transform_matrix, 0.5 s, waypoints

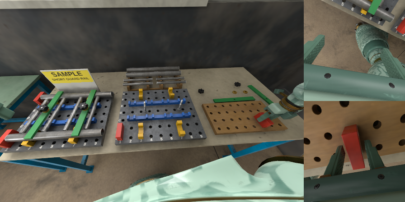R 246 -686 33, 0 0 -100, -20 -98 0, 40. L 347 332 327, 0 -1 -100, 0 -100 1, 110. Base. Head -15 51. Camera 141 -20 524, 61 -16 -77, -26 -97 0
right matrix: 0.981 -0.195 0.005 0.246 -0.195 -0.981 0.000 -0.686 0.004 -0.001 -1.000 0.033; gripper: 0.040
left matrix: 1.000 0.002 -0.003 0.347 0.002 -1.000 -0.007 0.332 -0.003 0.007 -1.000 0.327; gripper: 0.110
base: 0.000 0.000 0.000
head: -0.261 0.883

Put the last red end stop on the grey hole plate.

right matrix: 0.981 -0.195 0.002 0.247 -0.195 -0.981 -0.006 -0.686 0.003 0.006 -1.000 0.045; gripper: 0.000
